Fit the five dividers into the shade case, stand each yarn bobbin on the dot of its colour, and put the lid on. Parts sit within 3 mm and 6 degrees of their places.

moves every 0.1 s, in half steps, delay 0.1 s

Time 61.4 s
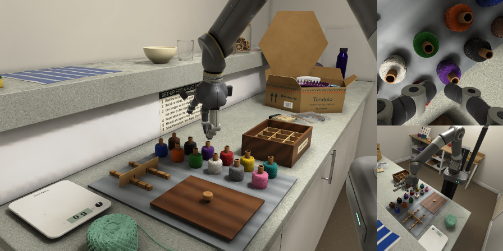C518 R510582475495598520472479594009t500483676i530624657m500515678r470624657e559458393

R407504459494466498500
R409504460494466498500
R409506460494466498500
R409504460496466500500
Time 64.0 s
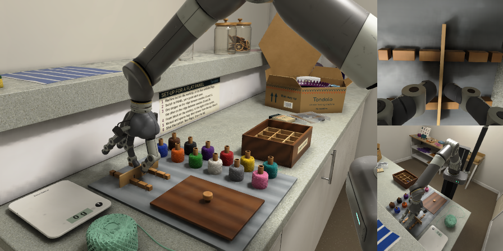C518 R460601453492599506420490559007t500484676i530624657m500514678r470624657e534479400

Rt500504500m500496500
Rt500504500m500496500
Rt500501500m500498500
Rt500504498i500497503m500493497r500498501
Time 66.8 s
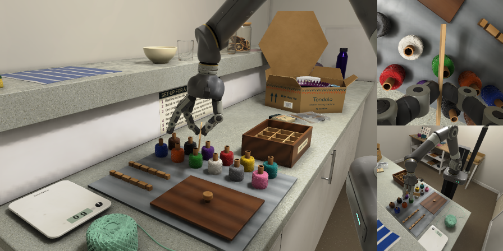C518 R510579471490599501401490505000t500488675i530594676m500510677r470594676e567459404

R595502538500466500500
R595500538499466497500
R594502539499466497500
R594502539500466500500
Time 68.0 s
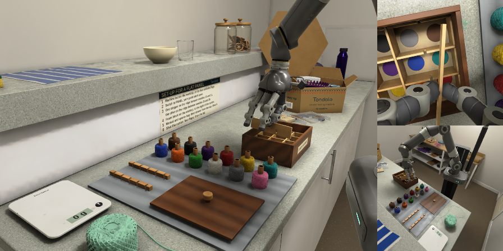C518 R571580495492599493425489435000t500488675i530594676m500510677r470594676e592460416

hold
hold
hold
R497506501503500495500
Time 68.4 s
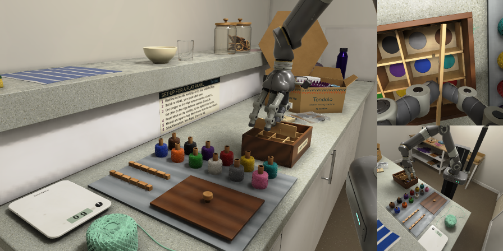C518 R573580495493599493427490432000t500488675i530594676m500510677r470594676e593460417

R499510502507500493500
R497516501506500494500
R498520499501498498500
R500524500500488500500
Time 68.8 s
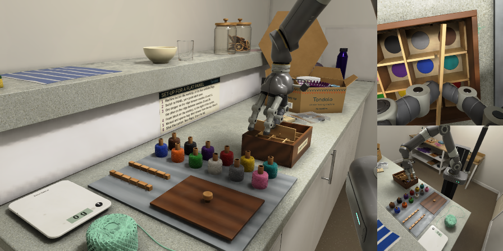C518 R572583495497600496427495432000t500488675i530594676m500510677r470594676e591460417

R501524503500478500500
R500522500500476500500
R500520500502478501500
R500518500
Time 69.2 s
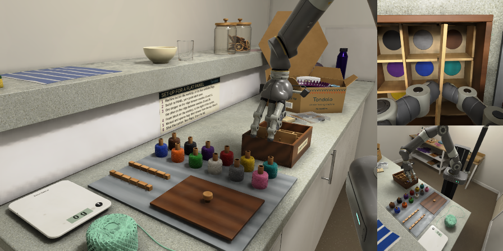C518 R572588496497600496438495421000t500488675i530594676m500510678r470594676e592462420

R498518499500496500500
R498526499
R498532499
R497534501
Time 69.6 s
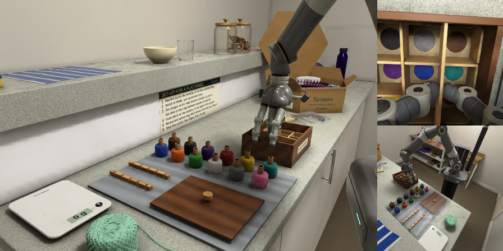C518 R573593495497600496441495419000t500489675i530594676m500510677r470594676e592463422

R498538499
R499534497
R499528497
R499518497
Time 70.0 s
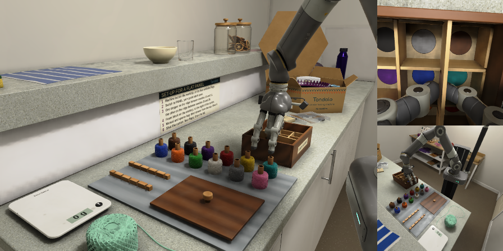C518 R572599496497600496441495419000t500489675i530594676m500510677r470594676e591466425

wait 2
R500504500
R500502500t500506498m500489496
R500502500t500502500m500496499
Rt500499500m500501500
R500502500t500498500m500502500
Rt500497499m500503499
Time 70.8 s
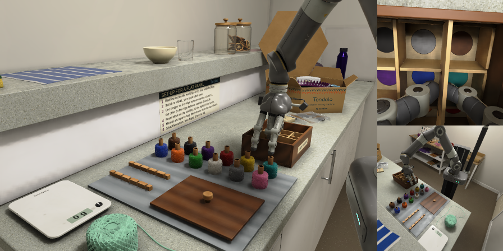C518 R572599496497600496441495419000t500488675i530594676m500511678r470594676e591466425

hold
Rt500498500i500504498m500501500r500504498
Rt500498501i500512494m500501501r500512494
R500498500t500498501i500516491m500501501r500516492
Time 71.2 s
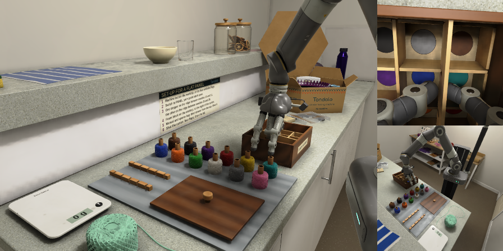C518 R572600496497600496441495419005t500485675i530595676m500514677r470595675e591466425

R501486498502502504500t500498501i500520488r500520488
R501472498505502508500m500501500
R502466497503502509500i500510494r500512491
R500470496503502509500t500499500i500507495r500508494
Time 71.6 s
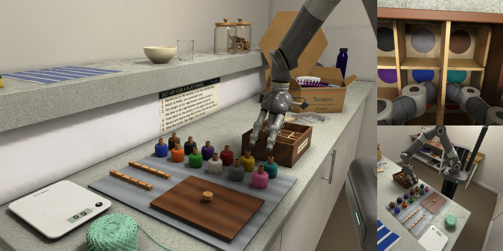C518 R572596496494600498441495420008t500483676i530615664m500515678r470615664e593464423

R499482497i500507495r500507495
R500494500
hold
Rt500504500i500501499m500496500
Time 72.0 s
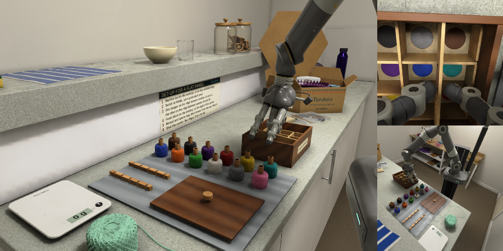C518 R572592495490600500440494420009t500483676i530624658m500515678r470625657e595462420

Rt500505500m500495500
hold
Rt500505500m500495500
Rt500501500m500499500
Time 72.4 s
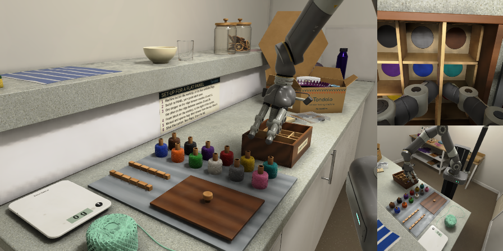C518 R573592495490600499440494420002t500486676i530624657m500512678r470625657e595462420

R500496500498500499500t500503498i500499501m500494497r500499501
R500494500497498498500t500506497i500493506m500489495r500495504
R500494500495498497500t500509496m500485493r500492507
R500492500495500497500t500509496i500492506r500492506
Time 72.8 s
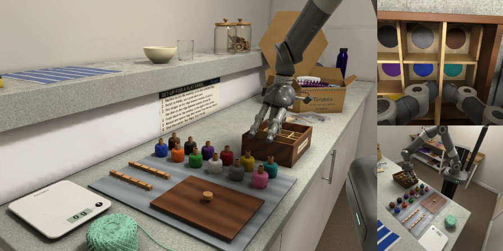C518 R573592495491600498441493420000t500487676i530623658m500510678r470623658e595462420

R498490499495500497500t500510496i500492506r500492506
R498488499497498498500i500492506r500492506
R500488500496498500500i500492505r500492505
R500490500494498498500i500492505r500492505
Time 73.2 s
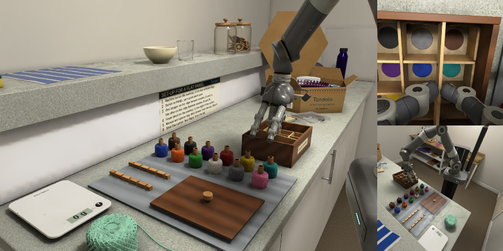C518 R572590495493600494441491420000t500487676i530613666m500509678r470613666e594463421

Ri500492505r500492505
R498500499t500506498i500492505m500492497r500492505
Rt500502499i500495503m500497499r500495502
Ri500501499r500501499
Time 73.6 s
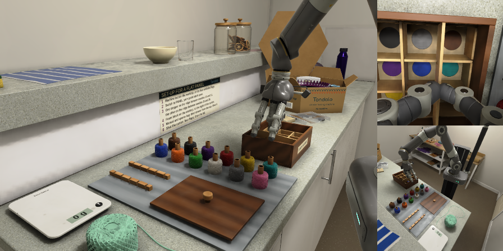C518 R572589495494599492442490419000t500490675i530604672m500506676r470604672e594463422

Rt500501500i500506496m500498500r500506496
Rt500500501i500508495m500500501r500508496
Rt500498501i500507496m500502501r500507496
Rt500497500m500504500
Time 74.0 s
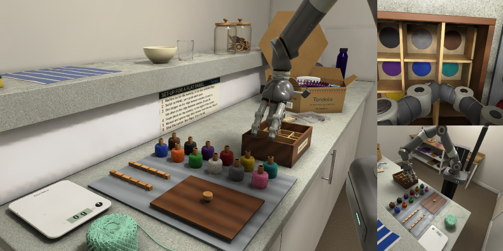C518 R572589495494599492442490419000t500490675i530606670m500506676r470607670e594463422

Rt500495500m500506501
Rt500495500m500506501
Rt500496500
Ri500502499r500502499
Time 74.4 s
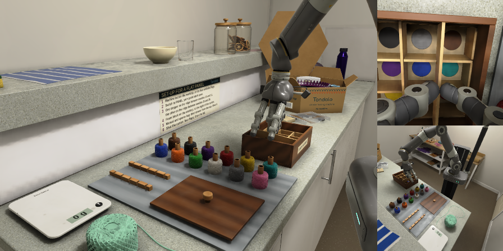C518 R572589495494599492442490419001t500486675i530611668m500510677r470611668e594463422

Rt500498500i500507494m500502500r500508495
R500506500503502502500i500510492m500503500r500510492
R503510499505502503500i500510492m500503501r500510492
R501510498505502503500i500508494r500507494
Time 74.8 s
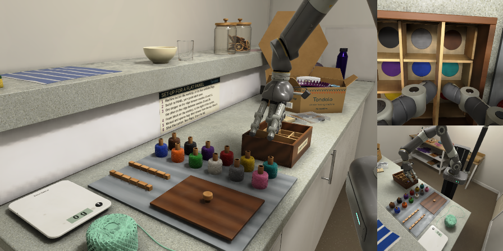C518 R572590495493600493441490420007t500483675i530616664m500513677r470617664e594463422

R500510500505500503500
R500512500505500503500i500502498r500502498
R501512498505502503500
hold
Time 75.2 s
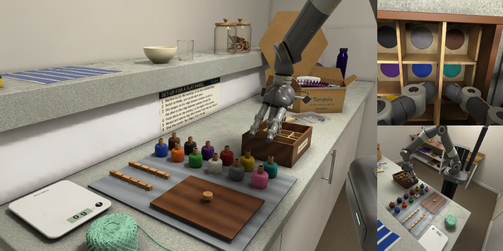C518 R572592495491600496441492420009t500483675i530624658m500515678r470623658e595463421

R500502500502500501500i500503497
R500500500
Rt500503501i500503497m500496500
Rt500504501i500503497m500495500
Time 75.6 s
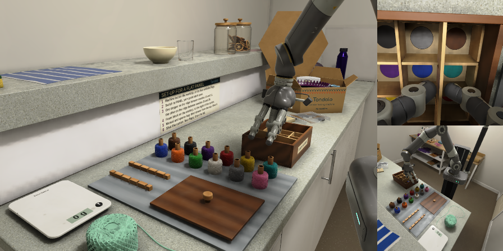C518 R573593495490599498441492420009t500483675i530621660m500515678r470624657e595462421

Rm500495500
Rt500505500m500494500
Rt500502499m500498499
Rt500505497i500502498m500493496r500497503
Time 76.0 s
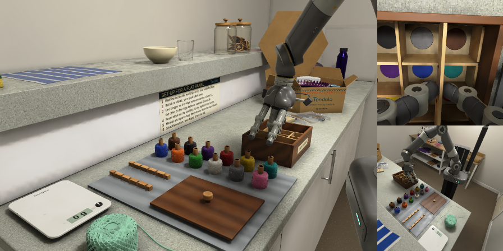C518 R573593495490599498441493420001t500486677i530621661m500511679r470624657e595462421

Rt500508496i500498502m500487494r500493506
Rt500509495i500494505m500486493
R500498500498500499500t500509496i500493506m500486494r500492506
R500496500i500492506r500492506
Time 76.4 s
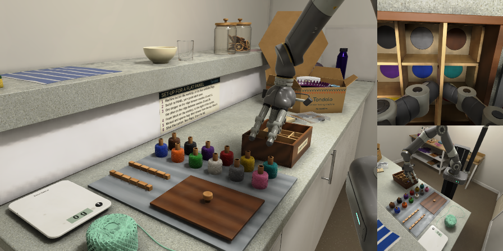C518 R573593495490599498441492420000t500487675i530617664m500510677r470618663e595462421

R500496500498500499500i500494504r500492506
R500494500497498501500i500495503r500492505
R500494500496498500500i500496503r500492505
R500494500i500494503r500492505
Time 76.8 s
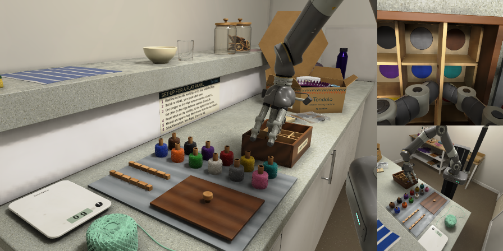C518 R573593495490599496441491420000t500487675i530609670m500509678r470608669e595463422

R500494500498500499500r500492505
R500492500498500499500i500499500
R500492500498500499500
R498492499498500499500
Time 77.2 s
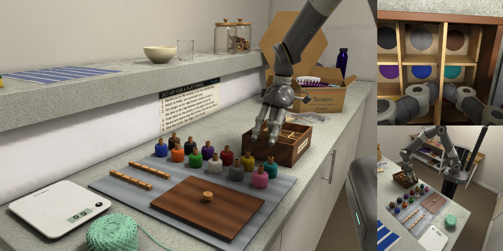C518 R573592495491599494441490420000t500487675i530600675m500510678r470600674e595464423

R498492499497500498500
R500492500
R500494500498498499500
R500492500498498499500
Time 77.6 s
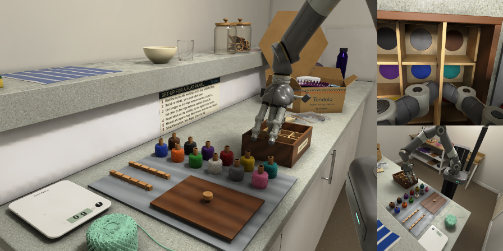C518 R573592495492599492441489420000t500487675i530601675m500510678r470600675e594464423

R498492499498500499500
R498494499498500499500
R500492500
hold
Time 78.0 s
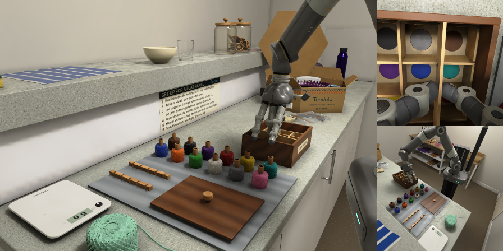C518 R572591495493599491442489420000t500487675i530601675m500510678r470600675e594464424

hold
R499498497t500511496m500484492
R499504497t500509497i500506497m500486494
R500504500t500503499i500502499m500495498
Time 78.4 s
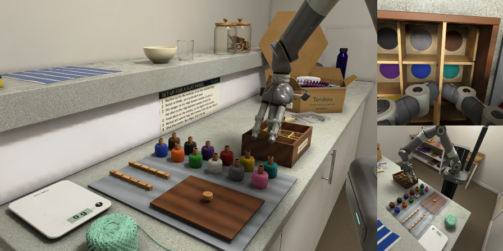C518 R572591495493599491442489420000t500488675i530601675m500510678r470600675e594464423

Rt500499500i500499500m500501500
Rt500497500m500502500
Rt500496500i500498501m500503500
Rt500496500i500497502
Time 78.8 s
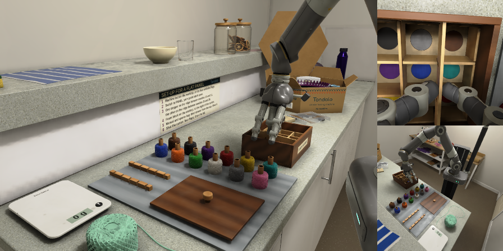C518 R572592496493599491442489420003t500486676i530601674m500512678r470600675e594465424

Ri500504498m500503500r500507496
Rt500499500i500515490r500514491
R501498498t500497500i500517489m500504500r500514491
R498488499t500489500i500511492m500512500r500514490
